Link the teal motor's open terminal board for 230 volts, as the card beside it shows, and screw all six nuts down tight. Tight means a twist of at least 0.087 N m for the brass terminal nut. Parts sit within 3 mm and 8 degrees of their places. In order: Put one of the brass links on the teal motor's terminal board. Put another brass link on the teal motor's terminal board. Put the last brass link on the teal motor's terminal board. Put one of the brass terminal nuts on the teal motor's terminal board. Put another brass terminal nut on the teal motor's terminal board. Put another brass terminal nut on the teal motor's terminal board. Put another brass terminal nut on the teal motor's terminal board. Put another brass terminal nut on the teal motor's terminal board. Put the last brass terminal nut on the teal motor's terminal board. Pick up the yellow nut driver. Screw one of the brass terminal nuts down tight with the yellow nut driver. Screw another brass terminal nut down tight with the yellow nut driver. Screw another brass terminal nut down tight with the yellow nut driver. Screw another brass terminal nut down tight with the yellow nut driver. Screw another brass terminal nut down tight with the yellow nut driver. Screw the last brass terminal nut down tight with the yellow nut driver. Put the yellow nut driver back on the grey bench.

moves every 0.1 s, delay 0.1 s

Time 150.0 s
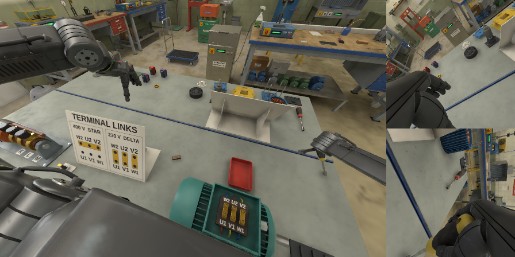C550 R654630322556579475536504593024t514521604i518559606m503557605r490551601l477553592e626562243 L450565351500600500487500401081t513510603i518411604m503410605r489410602l476412586e389522278

R494503501502500504500t500520494i499486496m501492497r500499500e499498502
R487508503503500508500t500516495i499488497m501493497
R482514505505500512500t500514497i500489498m501494498
R479520505505500515500t500512497i500491498
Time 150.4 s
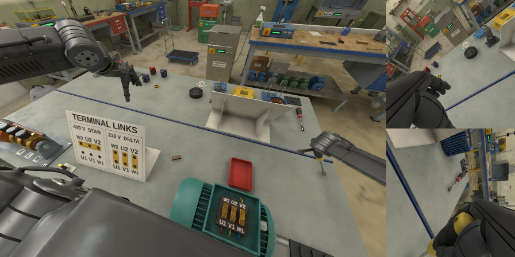C550 R652631323552582476536504593024t513521604i517558606m503557605r490549601l477552592e626562243 L450565351500600500487500401081t513510603i518411604m503410605r489410602l476412586e389522278

R478524506506500518500t500511498m501495499
R479528506507500519500i499492498m500496499
R482531505507500519500t500511498i499493498
R484533504507500519500m500497499
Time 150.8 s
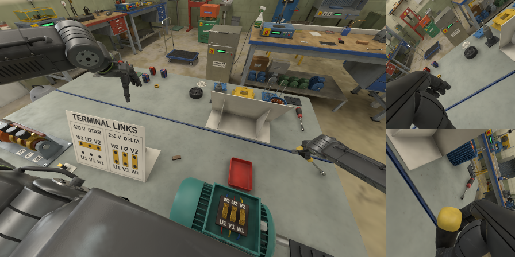C550 R643641326533593482535505593025t513519605i518558606m503556605r490549601l477552592e625566243 L450565351500600500487500401081t513510603i518411604m503410605r489410602l476412586e389522278

R488534503507500519500t501510497
R491533502507500518500t501510498r500501500
R494530501506500516500
R496526500505500514500i500494498m500498500
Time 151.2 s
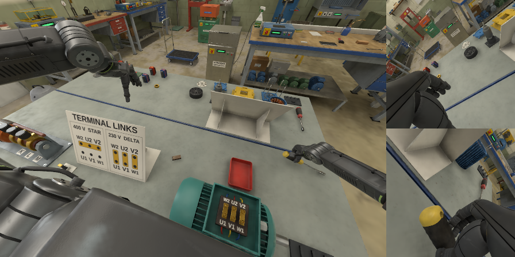C550 R639652328515598489534506594026t513518605i517558606m503556604r490549601l477552592e623571244 L450565351500600500487500401081t513510603i518411604m503410605r489410602l476412586e389522278

R498521499504500511500e494509506
R499515499504500508500i500494499
R500509499503500505500
R500505499
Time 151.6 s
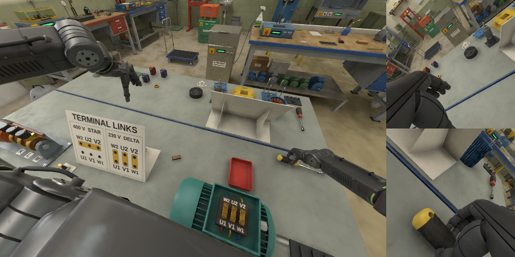C550 R637660328500600494533506594027t513518605i517558606m503556605r490551601l477552592e621575246 L450565351500600500487500401081t513510603i518411604m503410605r489410602l476412586e389522278

hold
hold
R500502499
hold
hold
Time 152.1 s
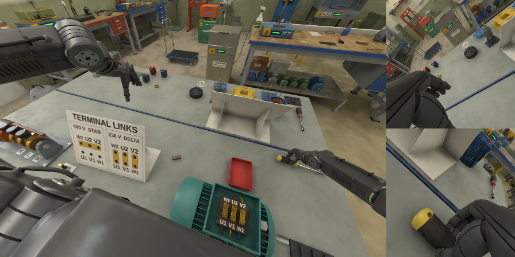C550 R638661328498600495533505594026t513517605i517557606m503556605r490551601l477552592e621575246 L450565352500600500487500401081t513510603i518411604m503410605r489410602l476412586e390522278

Rt499508499i500496499m500499500r500501500
Rt500503500i500499500r500501500
Rt500499500i500501500m500501500l500501500
Rt500499500i500502500m500502500r500501500l500502500
Rt500499500i500502500m500503500r500502500l500503500
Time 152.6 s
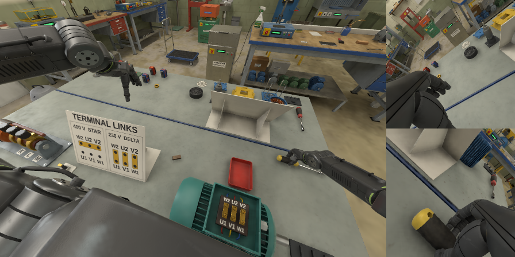C550 R638661328498600495533505594029t513516605i517558606m503556605r490552601l477553592e620576246 L450565352500600500487500401081t513510603i518411604m503410605r489410602l476412586e390522278

Rt500498500i500503500m500503500r500503500l500503500
Rt500495500i500507500m500506500r500507500l500507500
Rt500494499i500508499m500507500r500511501l500512500
Rt500498499i500505499m500506500r500511501l500512500
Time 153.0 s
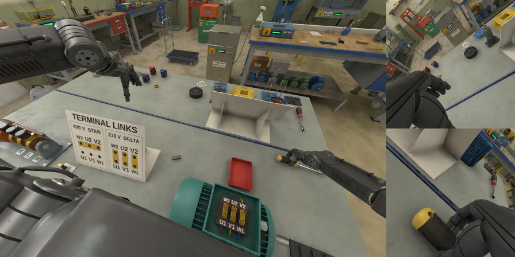C550 R638661328498600495533505594037t513512605i518563606m503561605r490557601l477559592e620576246 L450565351500600500487500401081t513510603i518411604m503410605r489410602l476412586e389522278

hold
Rr500504500
hold
hold
hold
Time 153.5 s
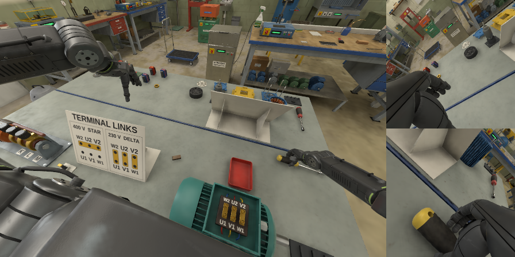C550 R638661328498600495533505594042t513511604i518567605m503566605r490567602l477569592e620576246 L450565351500600500487500401081t513510603i518411604m503410605r489410602l476412586e389522278

R499501498500502500500
R499502497500504500500
R498503496500506500500t500501500
R499502497500506500500
hold
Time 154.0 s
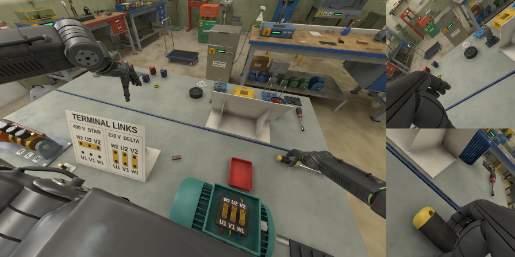C550 R637662328498600495536505593042t513511604i518567605m503566605r490567602l477569592e620576246 L450565351500600500487500401081t513510603i518411604m503410605r489410602l476412586e389522278

hold
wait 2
R499500498
R499501498
hold
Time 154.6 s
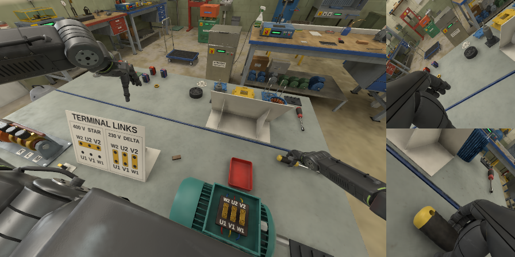C550 R637662327498600495540506592041t513512604i518567605m503566605r490567602l477569592e620576246 L450565351500600500487500401081t513510603i518411604m503410605r489410602l476412586e389522278

hold
Rt500503500i500498500m500498500r500497500l500498500
Rt500505500i500495500m500496500r500495500l500495500
Rm500496500r500495500
Rt499504500m500496500r500495500l500495500
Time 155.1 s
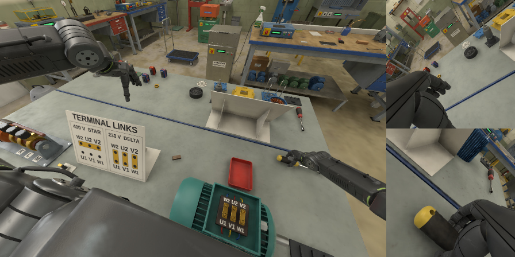C550 R637662327498600495540505592036t513515604i517565605m503563605r490564602l477565592e620577246 L450565351500600500487500401081t513510603i518411604m503410605r489410602l476412586e389522278

Rt499503500i500496500m500496500r500495500l500495500
Rt500503500i500496500m500496500r500495500l500495500
Rt500503500i500496500m500496500r500495500l500495500
Rt500504500i500496500m500496500r500495500l500495500
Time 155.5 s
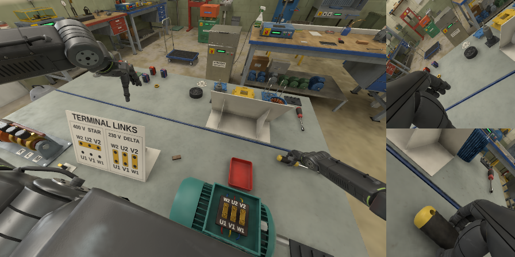C550 R637662327498600495540505592029t513518604i517561605m503559605r490558602l476559592e620577246 L450565351500600500487500401081t513510603i518411604m503410605r489410602l476412586e389522278

Rt500499500i500496500m500501500r500495500l500495500
Ri500496500r500500499l501494500
Rt500501500i500501500m501500500r500499500l500498500
Rt500508499i500499500m500497500l500501500
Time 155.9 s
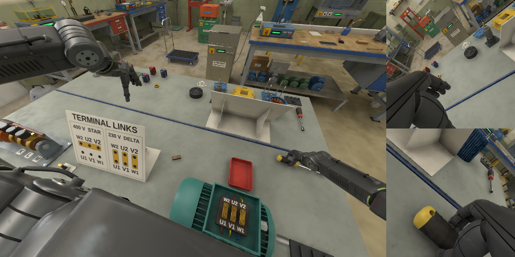C550 R637662327498600495540505592029t513517604i517559605m503559605r489555602l477553592e620576246 L450565351500600500487500401081t513510603i518411604m503410605r489410602l476412586e389522278

Rt501511498i500498499r500499500
Rr500498499
Ri500496499m500497499r500497499
Rt500507499
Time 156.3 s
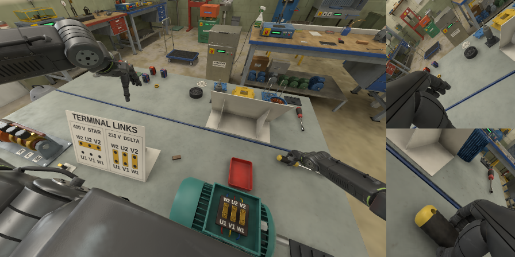C550 R637663327498600495540505592026t513520604i517559605m503558605r489555602l476555592e620577246 L450565351500600500487500401081t513510603i518411604m503410605r489410602l476412586e389522278

Rr500498499
hold
hold
R499495499499500498500
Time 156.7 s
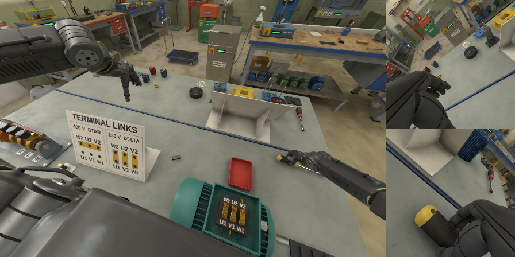C550 R637663327498600495540505592026t513520604i518559605m503557605r489555602l477555592e620577246 L450565351500600500487500401081t513510603i518411604m503410605r489410602l476412586e389522278

R500488498498500495500
R501479498496500491500
R503471498495500487500
R506463497494500484500
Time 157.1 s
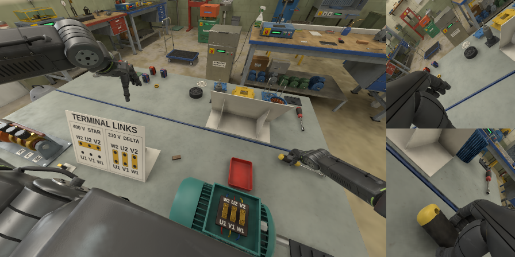C550 R637659327504600492540506591026t513520604i518559605m503557605r489555602l477555592e621575245 L450565351500600500487500401081t513510603i518411604m503410605r489410602l476412586e389522278

R509459495492500481500
R514457493491501480500t498508498i500497500r501499500e506479501
R517459492491500479500e505479502
R520463491491500480500m501495499l500499500
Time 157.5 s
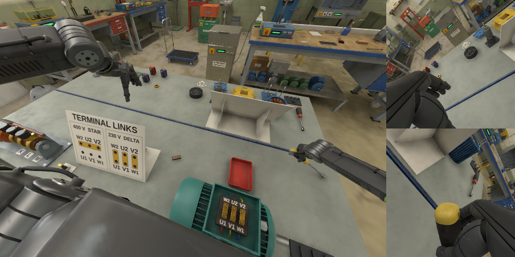C550 R642645325526595483541505591023t513521604i518557605m503558605r489555602l477555592e624569243 L450565351500600500487500401081t513510603i518411604m503410605r489410602l476412586e389522278

R522467490491500481500
R522472489492500483500
R521477490493500485500
R516484491495500488500
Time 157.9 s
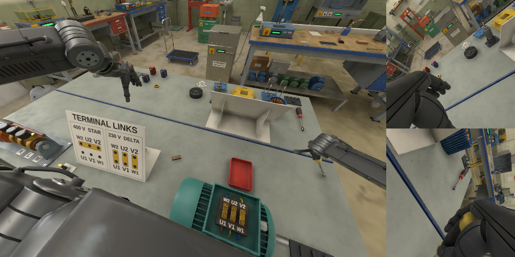C550 R650634321546585475542504591022t512522604i518556605m504558606r490555602l477554592e625563243 L450565351500600500487500401081t513510603i518411604m503410605r489410602l476412586e389522278

R512489494496500492500t499505499i500499500r500498499l500499500
R507494496498500495500
hold
hold
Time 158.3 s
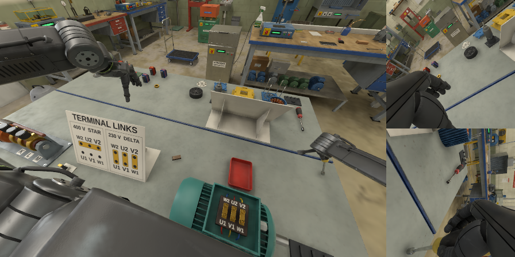C550 R654631320553579471543504590021t512522604i518555605m504558606r490555602l477553592e626562242 L450565351500600500487500401081t513510603i518411604m503410605r489410602l476412586e389522278

hold
Rt500508499i500498500m500494498
Rt501517495i500493498m500491497r500497499
Rt502526490i500489496m500489495r500496499
Rt501526490m500488495r500495499
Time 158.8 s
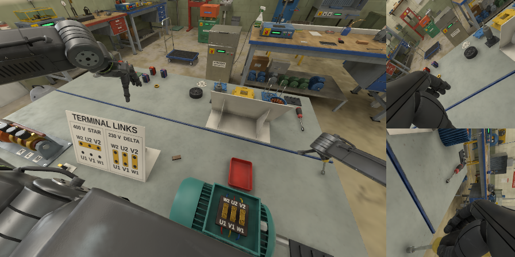C550 R654631320554579471543504590019t513523604i518553604m504557606r490555602l477553592e626562242 L450565351500600500487500401081t513510603i518411604m503410605r489410602l476412586e389522278

Ri499493498m500485495r501494498l501498500
Ri499495499m501484494r501493498
Rm501483494
Rt498506498i500506500m500498499r500507500l500498499
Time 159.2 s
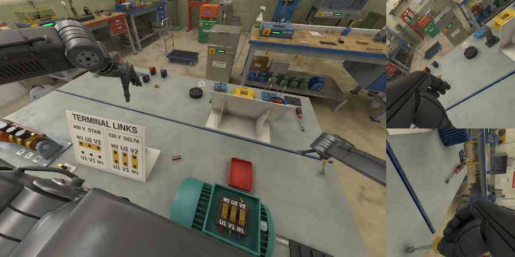C550 R654631320554579471543504590013t515527603i517548603m503558606r489554602l477552592e626562242 L450565351500600500487500401081t513510603i518411604m503410605r489410602l476412586e389522278

Rt497491500m499507500
Rt495487500i499506500m499506499r501506499
Rt495484499i499506499m500506498r501506499
Rt499495500i500505499m500502500r500501500
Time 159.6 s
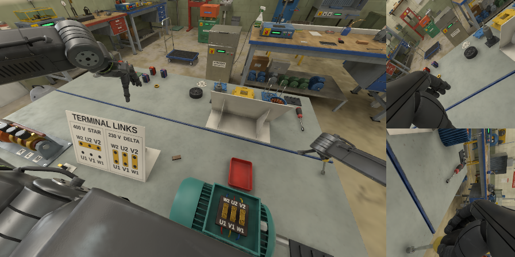C550 R654631320554579471543504590021t513524603i517552603m503562606r489560602l477550591e626562242 L450565351500600500487500401081t513510603i518411604m503410605r489410602l476412586e389522278

Rt502504500i500502499m500499500r499499501
Rt503509501i501500501m500497501
Rt502506501i501496501m501498500r500498500
Rt501502501i501495501
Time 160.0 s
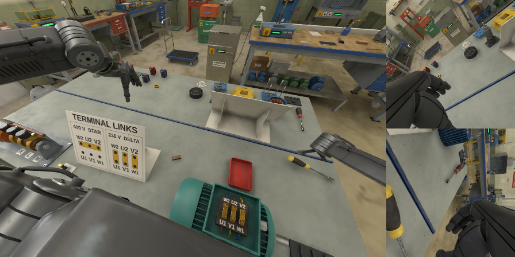C550 R654630320554579471543504590030t512518604i517557602m502564605r489561602l477550591e626562242 L450565351500600500487500401081t513510603i518411604m503410605r489410602l476412586e389522278

Ri500496501
Ri500499501
Ri500501501
Ri500502501
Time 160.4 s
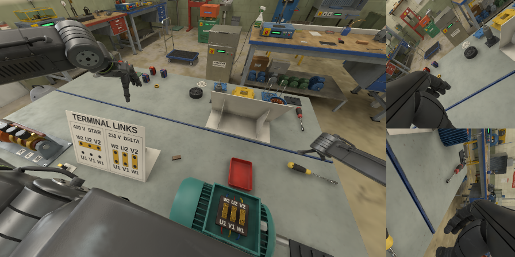C550 R654631320554579471543504590025t513520605i518553604m503563605r489560602l477550591e626562242 L450565351500600500487500401081t513510603i518411604m503410605r489410602l476412586e389522278

Ri500501501
hold
hold
hold
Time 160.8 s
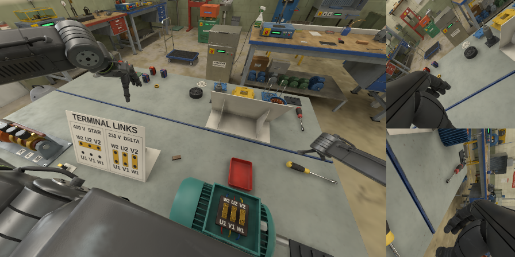C550 R654631320554579471543504590026t513520605i518554605m503563605r489560602l477550591e626562242 L450565351500600500487500401081t513510603i518411604m503410605r489410602l476412586e389522278

hold
hold
hold
hold
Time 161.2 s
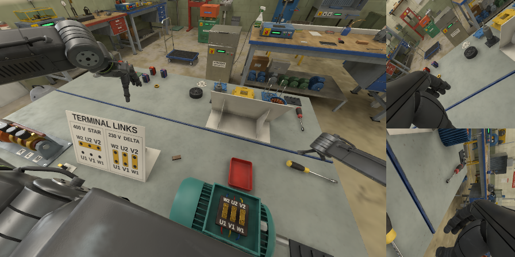C550 R654631320554579471543504590026t513520605i518554605m503563605r489560602l477550591e626562242 L450565351500600500487500401081t513510603i518411604m503410605r489410602l476412586e389522278

R495503498503501506500t500498500i500507500m500498500r500501500l498513501
R491509497506502513500t500492500i500513500m500504500r500507500l499517501
R487519496510503521500t500491500i500512500m500505500r500508500
R486527495513503527500r500506500l501509500
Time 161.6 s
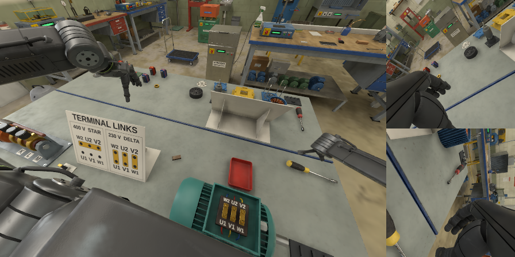C550 R653631320551581472543504590028t513519605i518558605m503562605r489561602l476556592e626562241 L450565351500600500487500401081t513510603i518411604m503410605r489410602l476412586e389522278

R489530495514504530500l501505500
R494527495515504531500
R499520496513504527500e502505489
R501513497512503522500e502503493
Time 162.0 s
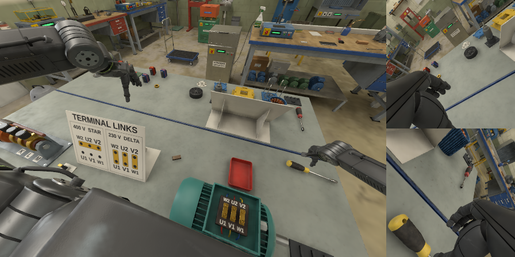C550 R648641319523596483545505589044t513511605i518567605m503568605r489568602l477569592e627565236 L450565351500600500487500401081t513510603i518411604m503410605r489410602l476412586e389522278

R502507498508502514500
hold
hold
hold
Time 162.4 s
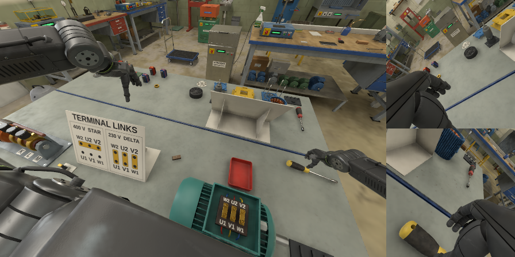C550 R648646319498600495547505588044t513511605i518567605m503568605r489568602l477570592e628566234 L450565351500600500487500401081t513510603i518411604m503410605r489410602l476412586e389522278

hold
R499507500
R498515500
R497528500500499500500
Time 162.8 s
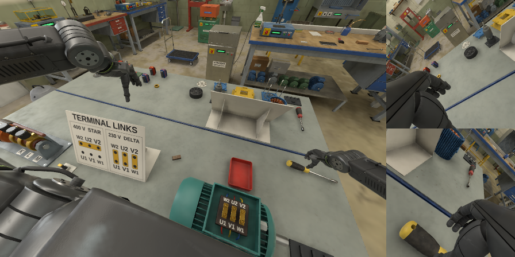C550 R648647319497600495547505588044t513511605i518567605m503568605r489568602l477570592e628566234 L450565351500600500487500401081t513510603i518411604m503410605r489410602l476412586e389522278

R498536499
R498535499
R499528499
R500518499500499499500
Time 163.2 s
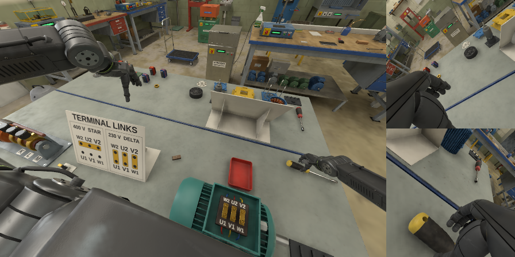C550 R647658319497600495546506589044t513511605i518567605m503568605r489568602l477570592e625572238 L450565351500600500487500401081t513510603i518411604m503410605r489410602l476412586e389522278

R499511499
hold
R499502499
hold
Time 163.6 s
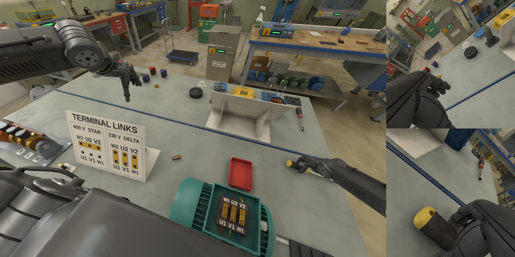C550 R647662319498600495545505589044t513511605i518567605m503568605r489568602l477570592e623575240 L450565351500600500487500401081t513510603i518411604m503410605r489410602l476412586e389522278

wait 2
Rt500506500i500495500m500495500r500495500l500497500
hold
Ri500495500m500495500r500495500l500497500
Rt500505500i500495500m500495500r500495500l500497500
